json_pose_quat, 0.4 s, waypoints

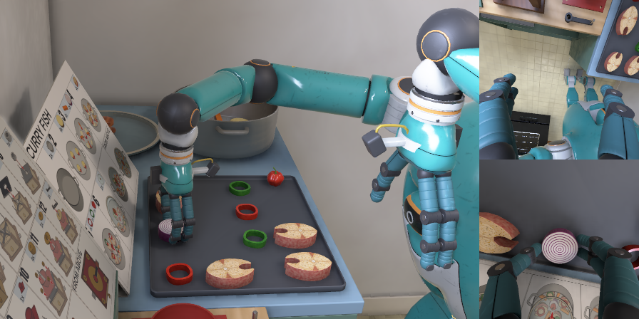R 602 -141 25, 0 -2 -100, -16 99 -2, 52, tips 0 -35 146, 12 34 147, -12 35 147. L 376 244 264, 0 0 -100, 0 -100 0, 126, tips 0 75 145, 12 -74 147, -12 -74 147. Base. Camera 776 783 651, -27 -85 -45, -96 26 8
{"right": {"position": [0.602, -0.141, 0.025], "rotation": [0.000, 0.079, -0.997, 0.010], "gripper": 0.052, "thumb": [0.000, -0.035, 0.146], "index": [0.012, 0.034, 0.147], "middle": [-0.012, 0.035, 0.147]}, "left": {"position": [0.376, 0.244, 0.264], "rotation": [0.001, 1.000, 0.001, 0.000], "gripper": 0.126, "thumb": [0.000, 0.075, 0.145], "index": [0.012, -0.074, 0.147], "middle": [-0.012, -0.074, 0.147]}, "base": [0.000, 0.000, 0.000]}

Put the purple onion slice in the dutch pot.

{"right": {"position": [0.602, -0.142, 0.025], "rotation": [0.002, 0.085, -0.996, 0.010], "gripper": 0.036, "thumb": [0.000, -0.030, 0.144], "index": [0.012, 0.030, 0.146], "middle": [-0.012, 0.030, 0.146]}}
